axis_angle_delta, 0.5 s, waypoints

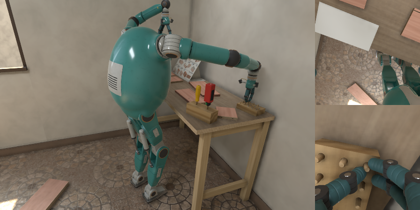R 573 -412 813, 0 1 -100, 99 16 0, 4, tips 0 -10 146, 12 9 147, -12 12 146. L 387 280 1189, 0 0 -100, 0 -100 0, 126, tips 0 75 145, 12 -74 147, -12 -74 147. Base. Camera -673 -1029 1325, 55 73 -41, 80 -60 1

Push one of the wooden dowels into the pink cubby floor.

right position: 0.0 0.0 0.1; gripper: 0.0; thumb: 0.0 1.3 -0.7; index: 0.0 -1.1 -0.6; middle: 0.0 -1.3 -0.4
left position: 0.0 0.0 0.0
